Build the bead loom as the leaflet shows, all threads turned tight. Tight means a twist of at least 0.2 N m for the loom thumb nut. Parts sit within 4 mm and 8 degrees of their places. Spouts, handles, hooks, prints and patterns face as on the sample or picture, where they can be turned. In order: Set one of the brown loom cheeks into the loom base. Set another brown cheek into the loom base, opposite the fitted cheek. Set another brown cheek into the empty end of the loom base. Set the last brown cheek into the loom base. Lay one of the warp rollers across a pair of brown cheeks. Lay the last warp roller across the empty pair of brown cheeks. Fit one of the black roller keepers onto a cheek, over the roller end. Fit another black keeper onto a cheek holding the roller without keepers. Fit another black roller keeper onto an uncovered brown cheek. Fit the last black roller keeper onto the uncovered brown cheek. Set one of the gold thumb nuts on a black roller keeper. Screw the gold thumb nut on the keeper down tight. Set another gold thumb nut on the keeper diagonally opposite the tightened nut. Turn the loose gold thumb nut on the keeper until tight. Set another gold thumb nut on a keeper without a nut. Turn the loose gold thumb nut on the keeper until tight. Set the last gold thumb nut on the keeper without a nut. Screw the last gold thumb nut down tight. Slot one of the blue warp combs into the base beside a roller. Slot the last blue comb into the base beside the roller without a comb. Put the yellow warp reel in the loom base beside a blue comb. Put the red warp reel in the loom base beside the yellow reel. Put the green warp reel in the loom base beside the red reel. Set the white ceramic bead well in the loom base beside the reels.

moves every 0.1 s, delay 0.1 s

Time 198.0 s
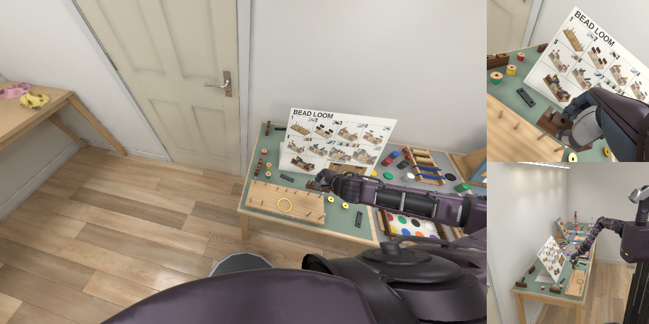C555 R571642321490599504526498596013t512524604i519550605m505550604r491536547l482535543e611562258 E492555

Rt503518494i499492497m500494497
hold
R499501500
R499502501500501500500
R499503501
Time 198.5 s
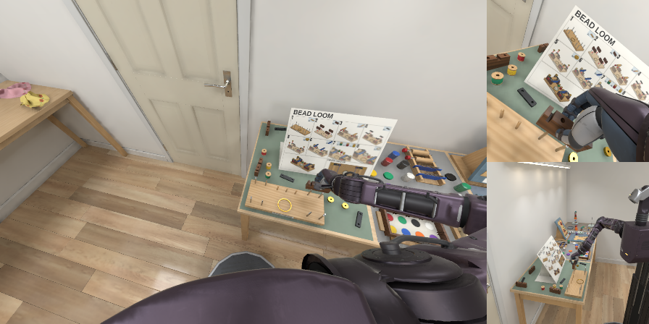C555 R571643321490599504527499596013t513525604i519550605m506551604r491536547l482535543e611562258 E492555

R500504501
R500504500
R499504500
R498504499
R498504500
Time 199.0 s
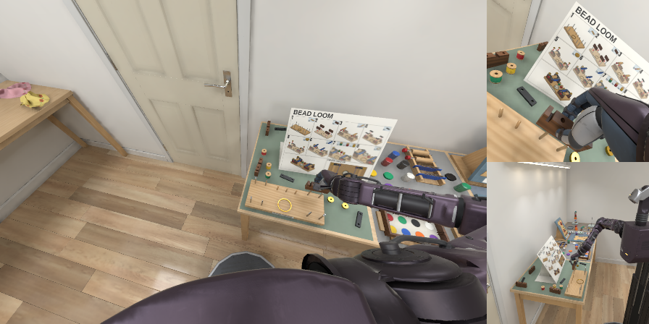C555 R571645321490599504527499596013t513525604i519550605m506551604r491536547l482535543e611564259 E492555

R499504500
R499505500
R499506500
R499506500
R499505500
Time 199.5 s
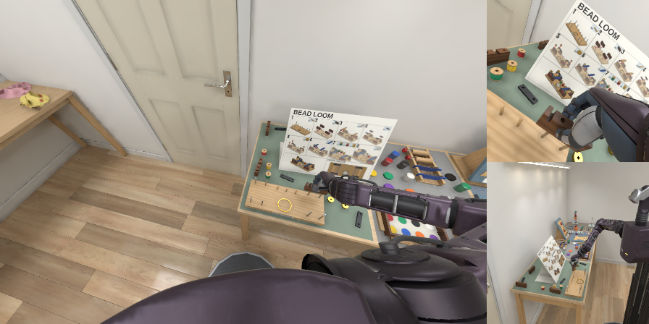C555 R571648322490599504527499596013t513525604i519550605m506551604r491536547l482535543e610566259 E492555

R499505500
R499505500
R499506499
R499506499
R499505500
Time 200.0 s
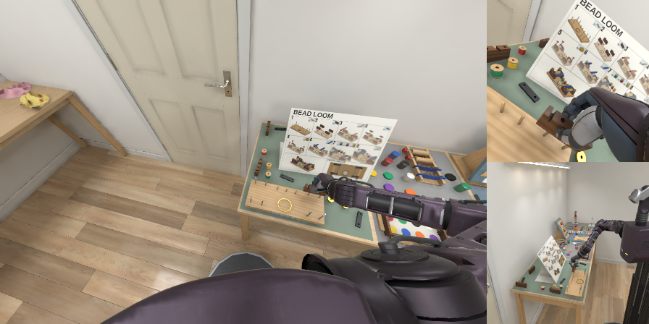C555 R571651321490599504527499596013t513525604i519550605m506551604r491536547l482535543e610568259 E492555

R499505500
R499505500
R499506500
R499505500
R499505500
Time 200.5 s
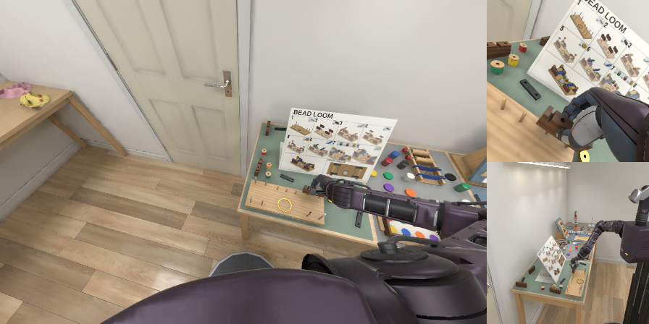C555 R571653321490599504527499596013t513525604i519550605m506551604r491536547l482535543e609570259 E492555

R499505500
R499506500
R499506500
R499506500
R499505500
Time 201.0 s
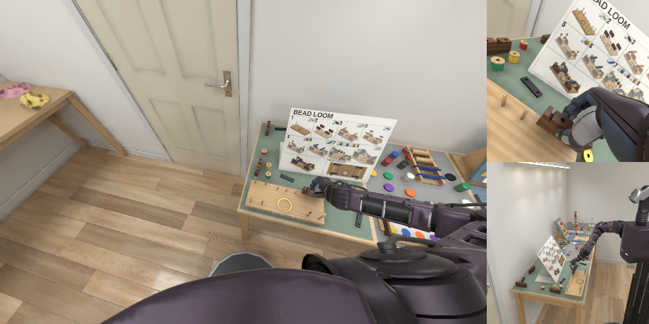C555 R571657321490599504527499596013t513525604i519550605m506551604r491536547l482535543e608572259 E492555

R499505500
R499505500
R499505500
R499504500
R499503500
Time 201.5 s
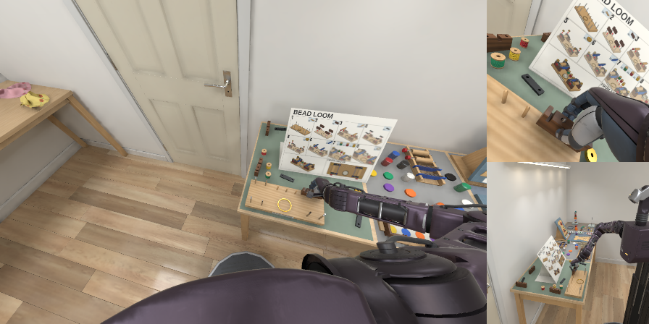C555 R571659321490599504527499596013t513525604i519550605m506551604r491536547l482535543e607574259 E492555

R499502500
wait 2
R499500500t502509498i499496499m499497499
R499499500t500499500i500499500m500499500
Rt500498500i500502500m500502500
R499498500t500496500i500504500m501504500
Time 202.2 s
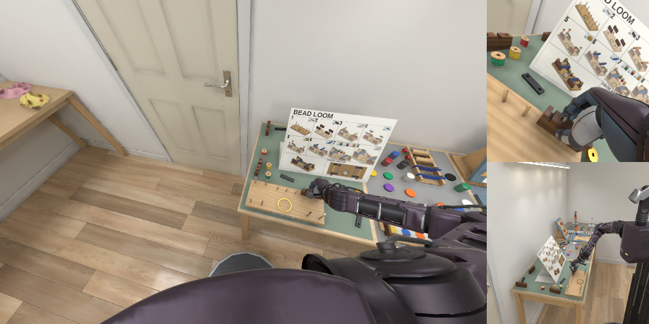C555 R571659321490599504527499596015t513523604i519551605m506551605r491536547l482535543e607575259 E492555

R499496500t500493500i500511500m500510500r500500501l500500501
R499492500t500493500r500497503l501498502
R500485500t500497500r500498505l500498504
R500479500r500499503l500499503
R499475500r500500502l500500502
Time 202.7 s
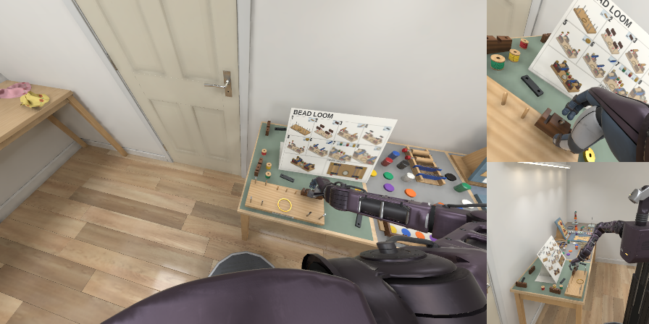C555 R572655321490599504527499596032t513516604i519562605m506561605r492534551l482533546e609571259 E492555

R499475500m500500501r500500502l500501503
R499479500
R499485500r500500502l500500501
R499492500r500500502l500500501
hold
